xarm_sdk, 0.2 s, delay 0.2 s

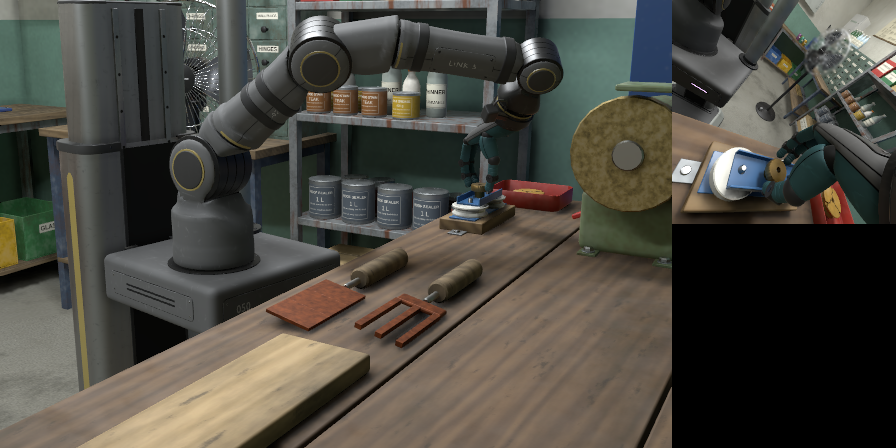R 377 291 66, 0 0 -100, -93 36 0, 34, tips 12 16 104, 18 62 105, 3 63 105. Base. Camera 1025 -797 312, -64 73 -25, 75 66 0
arm.set_servo_cartesian([377.2, 290.7, 66.1, 180.0, 0.3, -111.1])
arm.set_gripper_position(353)
arm.move_thumb(12.4, 16.3, 104.2)
arm.move_index(17.8, 62.2, 105.2)
arm.move_middle(3.2, 62.7, 104.8)
base.move(0.0, 0.0, 0.0)

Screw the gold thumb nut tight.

arm.set_servo_cartesian([377.0, 290.9, 65.2, 180.2, 0.0, -107.9])
arm.set_gripper_position(324)
arm.move_thumb(12.4, 18.3, 104.2)
arm.move_index(17.8, 60.2, 105.2)
arm.move_middle(3.2, 60.7, 104.8)
base.move(0.0, -0.1, 0.0)
